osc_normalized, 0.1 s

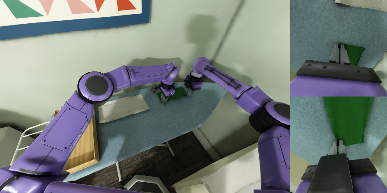R 635 -222 893, 0 0 -100, 91 42 0, 7. L 561 -66 893, 0 -1 -100, 91 42 -1, 6. Base. Camera 126 8 1403, 67 7 -74, 10 -99 0

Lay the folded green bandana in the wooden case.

[0.002, 0.007, 0.038, 0.000, 0.000, 0.000, 0.86, 0.004, 0.001, 0.031, 0.000, 0.000, 0.000, 0.86, 0.000, 0.000, 0.000]
